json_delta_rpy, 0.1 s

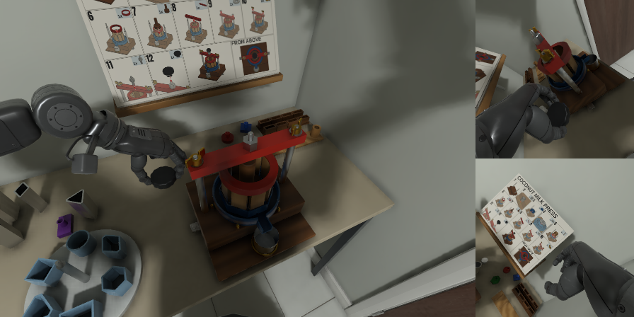R 591 -330 503, 21 15 -97, 79 56 26, 22, tips 14 21 124, 15 73 126, 6 43 74, -10 40 66, -21 39 59. L 452 70 171, 0 0 -100, -21 98 0, 47, tips 15 -15 125, 24 -77 125, 6 -77 125, -10 -43 56, -22 -42 51. Base. Head -13 43. Camera 113 -19 576, 65 -16 -74, -22 -98 2

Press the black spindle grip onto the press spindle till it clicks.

{"left": {"position": {"x": 3.3, "y": -14.6, "z": 17.2}, "grip": 0.34}}
